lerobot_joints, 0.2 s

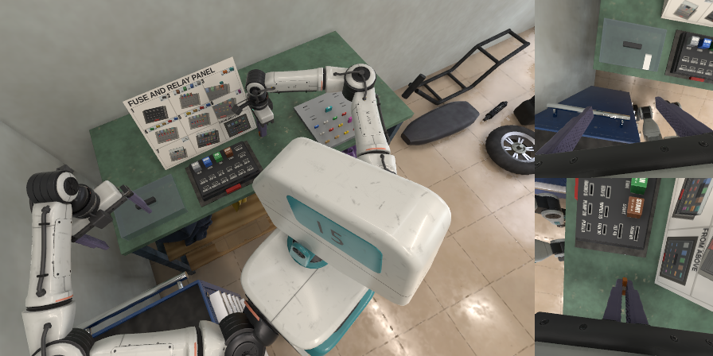R joints 104 45 -106 88 -80 86 -31, 515 -267 932, 0 -1 -100, 95 -32 0, 8. L joints 124 47 -100 86 112 -107 41, 468 283 1116, 0 0 -100, 0 -100 0, 128. Torso joints 335. Base. Camera 25 133 1822, 34 -27 -90, -71 -70 -5
{"right_j1.pos": 104.5, "right_j2.pos": 45.1, "right_j3.pos": -105.7, "right_j4.pos": 87.8, "right_j5.pos": -79.7, "right_j6.pos": 85.5, "right_j7.pos": -30.6, "right_grip.pos": 6, "left_j1.pos": 123.9, "left_j2.pos": 47.0, "left_j3.pos": -99.8, "left_j4.pos": 86.4, "left_j5.pos": 112.2, "left_j6.pos": -106.6, "left_j7.pos": 40.7, "left_grip.pos": 100, "t1.pos": 334.9, "forward.pos": 0.0, "left.pos": 0.0, "turn_left.pos": 0.0}

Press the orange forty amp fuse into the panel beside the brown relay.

{"right_j1.pos": 103.3, "right_j2.pos": 38.3, "right_j3.pos": -104.2, "right_j4.pos": 86.6, "right_j5.pos": -79.1, "right_j6.pos": 84.9, "right_j7.pos": -25.0, "right_grip.pos": 0, "left_j1.pos": 123.9, "left_j2.pos": 47.0, "left_j3.pos": -99.7, "left_j4.pos": 86.4, "left_j5.pos": 112.3, "left_j6.pos": -106.6, "left_j7.pos": 40.7, "left_grip.pos": 100, "t1.pos": 334.9, "forward.pos": 0.0, "left.pos": 0.1, "turn_left.pos": 0.0}
